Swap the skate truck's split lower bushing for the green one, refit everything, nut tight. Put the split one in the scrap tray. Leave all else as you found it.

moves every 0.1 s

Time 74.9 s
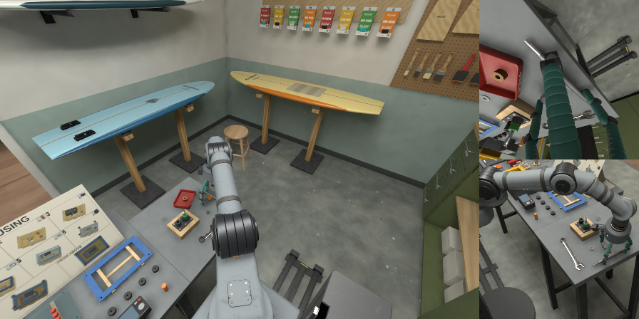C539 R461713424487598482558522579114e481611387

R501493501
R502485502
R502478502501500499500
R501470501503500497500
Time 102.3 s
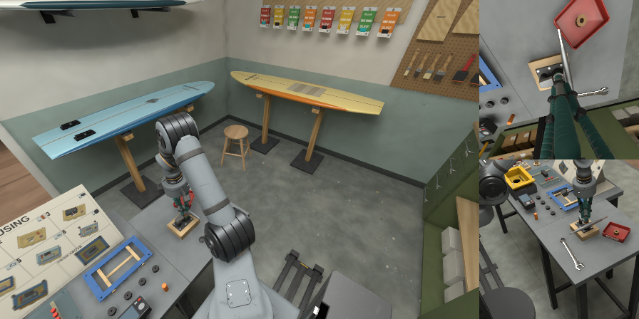C539 R436690388500600501524500597016e460570358

R501500500499556500500
R501500500500556500500
R501500500500556499500
R501500500500556500500
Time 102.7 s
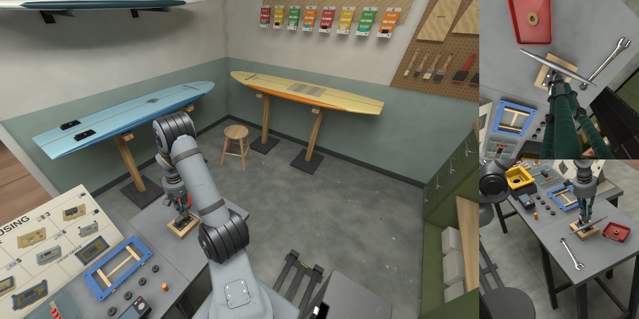C539 R436690388500600500588500547016e458570358

R501500500500556500500
R501500500500556500500
R501500500499556500500
R501500500499556500500
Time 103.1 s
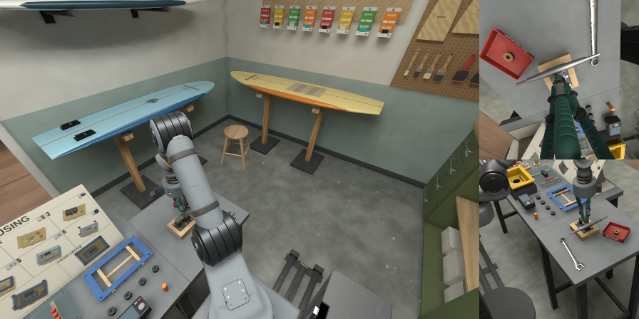C539 R436690388500600500594500465016e456569358

R501500500500556500500e499500500
R501500500500556499500
R501500501500556499500
R501500501500557499500
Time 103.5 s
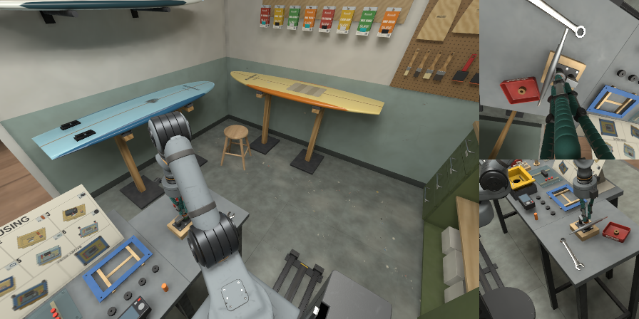C539 R436690388500600500536500407016e455569357

R501500500500556500500
R501500501500556500500
R501500501500556500500
R501500501500556499500
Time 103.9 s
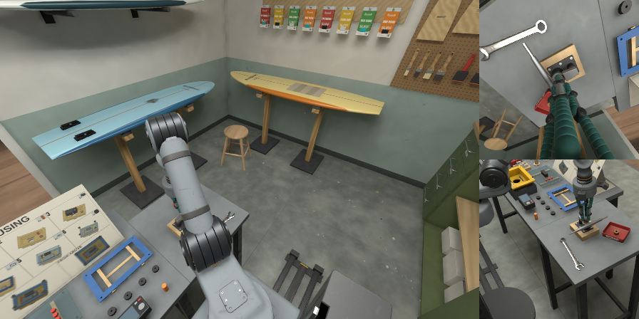C539 R436690388499600500454500411016e454569356

R501500501500552499500
R501500501500533500500
R501500501500512500500
hold
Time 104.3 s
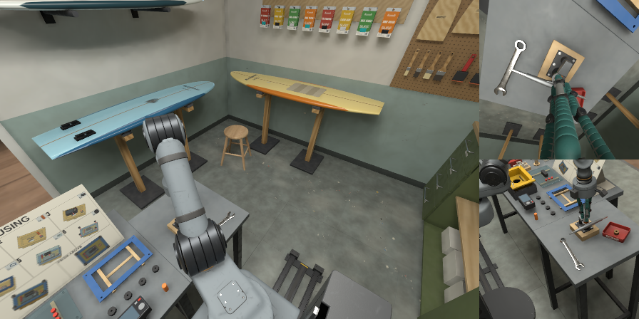C539 R436690388500600500417500445016e453570356

hold
R501500501500498500510
R501500501500497500508
R500500500500494500500
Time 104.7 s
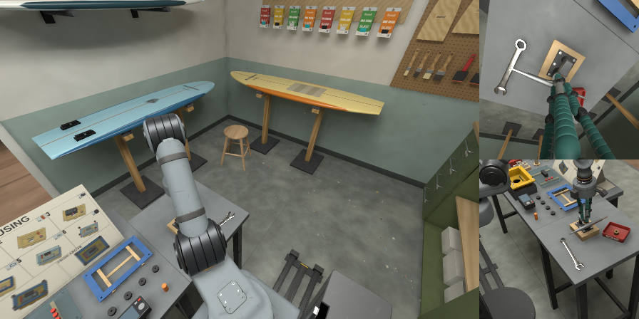C539 R436690388500600500418500443023e453570356

R499500500500490500500
R499499500500482500500
R500499500500472500500
R500500500500458500500
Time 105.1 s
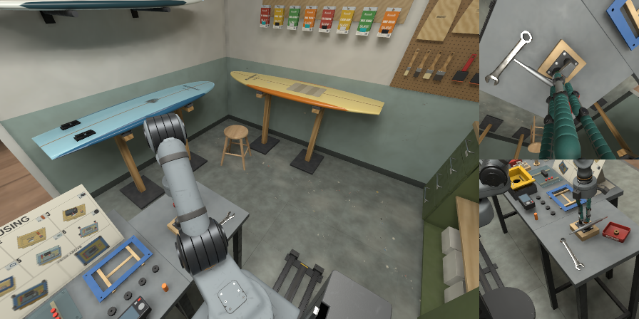C539 R436690388500600500436500423024e453569356

R500501500500447500500
R500500500500442500500
R500500500500441500500
R500500499500440501500
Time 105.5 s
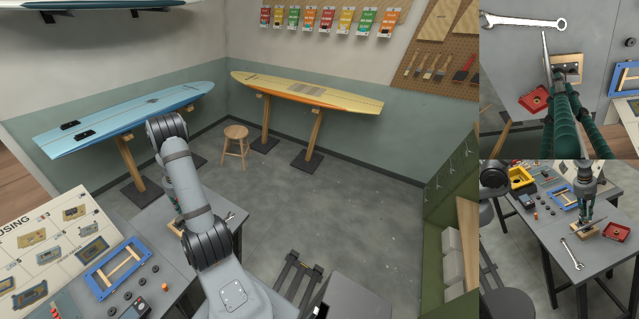C539 R436690388501600500514500401024e454570357

R500500500500440501500
R500500500500441500500e508501502
R500500500500441500500
R500500500500440501500
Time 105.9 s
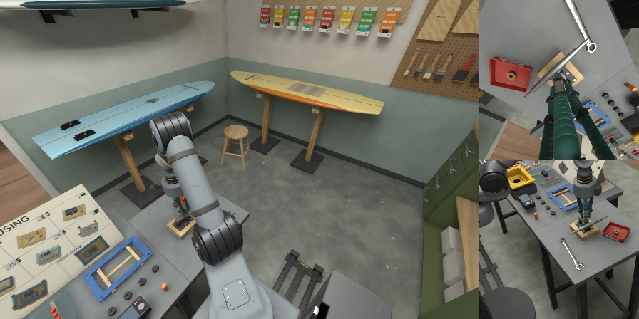C540 R436690388501600500586499449024e456570357

R500500500500441501500
R500500500500441500500
R500500500500441500500
R500500500499440500500
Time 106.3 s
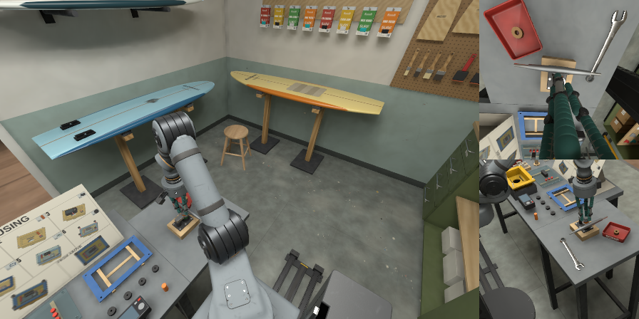C539 R436690388500600501594500535024e458570358

R500500500499440500500
R500500500500441500500
R500500500500441500500
R500500500500440500500
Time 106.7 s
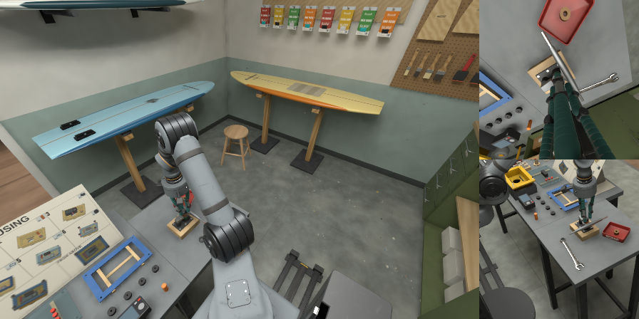C539 R436690388500600500531500595024e459571358

R500500500500440500500
R500500500500440500500
R500500500500441500500
R500500500500441500500
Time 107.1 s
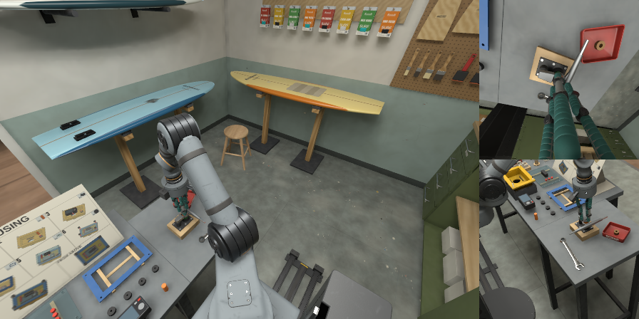C539 R436690388500600500445500584024e461571358

R500500500500444500500
R500500500500465500500
R500500500500488500500
hold
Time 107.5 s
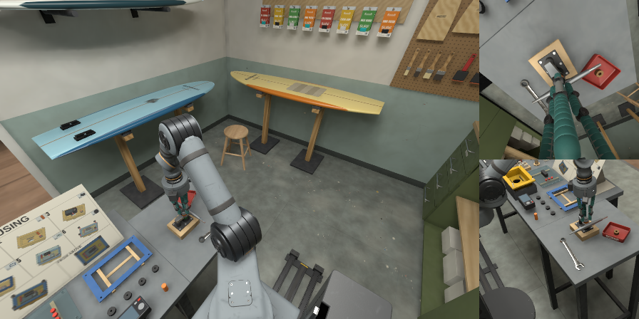C539 R436690388500600500410500544024e462572358

hold
R500500500500501500485
R500500500500503500500
R500500500500506500500
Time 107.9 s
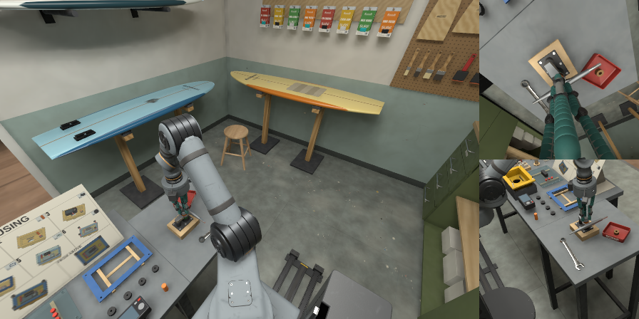C539 R436690388500600500411500547018e462572358

R500500500500509500500
R501500500500517500500
R501500500500528500500
R501500500499542500500
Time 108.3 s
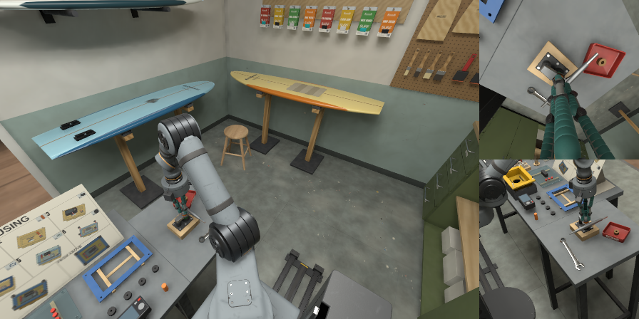C539 R436690388500600500426500567016e461571358

R501500500499553500500
R501500500500559500500
R501500500500560500500
R501500500500559500500
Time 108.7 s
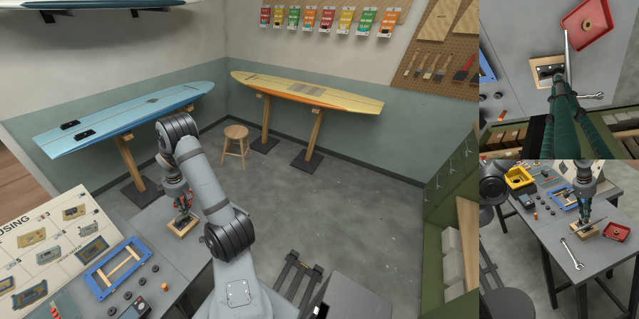C539 R436690388500600500512500599016e460571358

R501500500500559500500
R501500500499560500500
R501500500499560500500
R501500500500560500500e500500500
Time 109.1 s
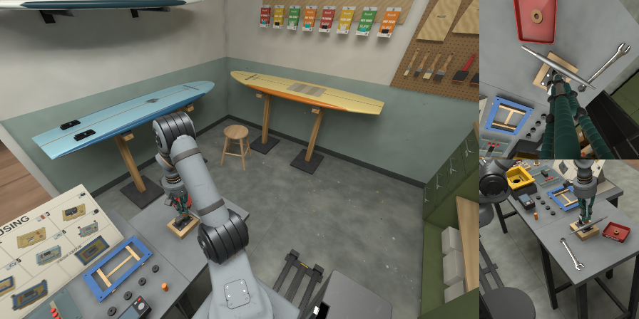C539 R436690388500600500585500553016e458570358

R501500500500560500500
R501500500500559500500
R501500500500559500500
R501500500500560500500
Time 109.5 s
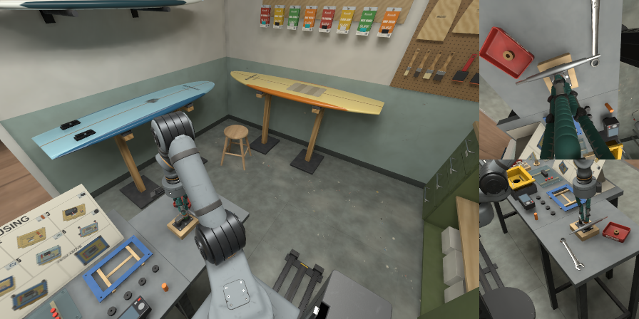C539 R436690388500600500594500467016e457570358

R501500500499560500500
R501500500499559500500
R501500500500560499500
R501500500500560499500
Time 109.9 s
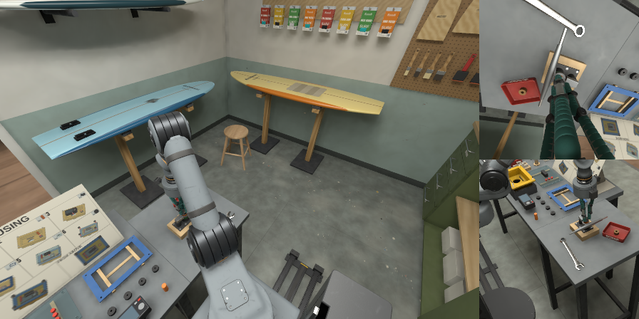C539 R436690388500600500533500406016e455569357

R501500500500560499500
R501500500500559500500
R501500501500559500500
R501500501499560500500
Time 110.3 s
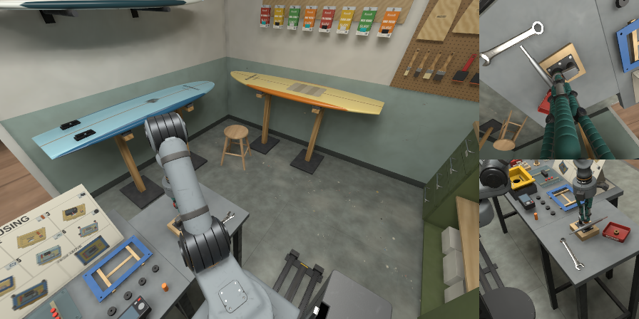C539 R436690388499600500447500415016e454569356

R501500501499556500500
R501500501500534499500
R501500501500512499500
hold
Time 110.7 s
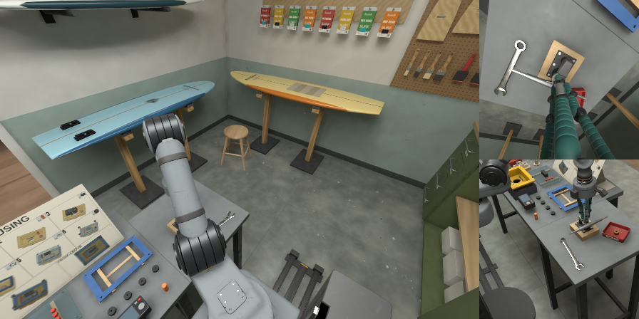C539 R436690388500600500417500444016e453570356

hold
R501500501500498500510
R501500501500497500508
R500500500500494500500
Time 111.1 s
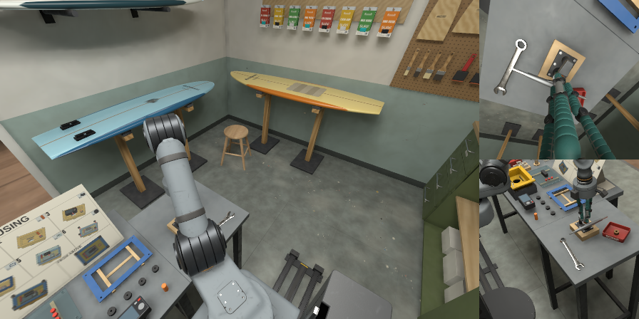C539 R436690388500600500418499442024e453570356

R499500500500490500500
R499500500501482500500
R500500500501472500500
R500499500500458500500
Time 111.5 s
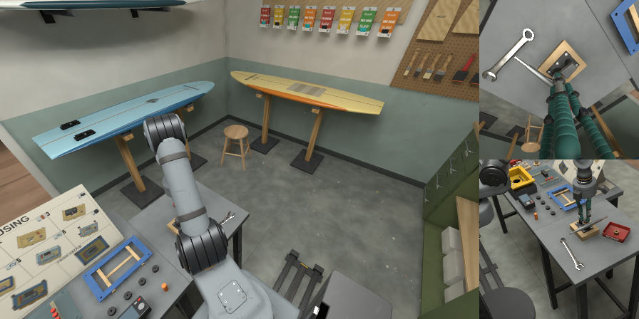C539 R436690388500600500442500418024e453569356

R500500500500447500500
R500500500500442500500e506500505
R500500499500441500500
R501500500500441500500
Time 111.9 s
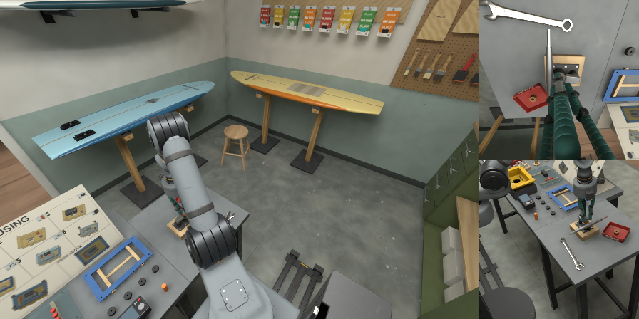C540 R436690388500600500525500403024e454569357

R500500500500441500500
R499500500500440500500
R500500500499440501500
R500500500499441501500
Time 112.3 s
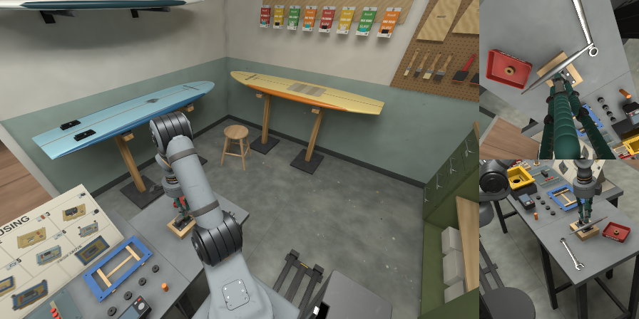C539 R436690388500600500591500459024e456570358

R500500500500441500500
R500500500500440500500
R500500500500440500500
R500500500500441501500
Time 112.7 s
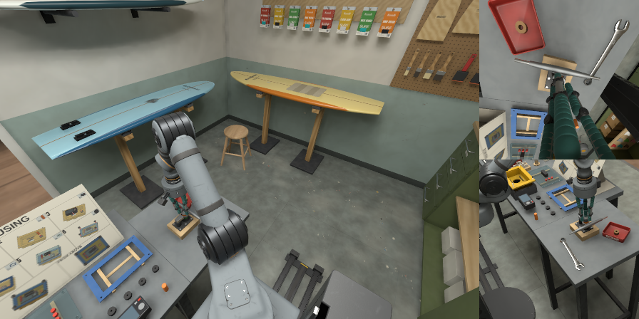C539 R436690388500600500589499546024e458570358

R500500500500441501500
R500500500500440500500
R500500500500440500500
R500500500500441500500
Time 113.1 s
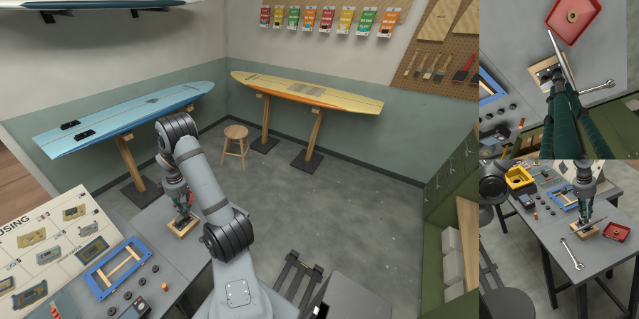C539 R436690388500600500520500598024e459571358

R500500500500441500500
R500500500500441500500
R500500500500441500500
R500500500500440500500
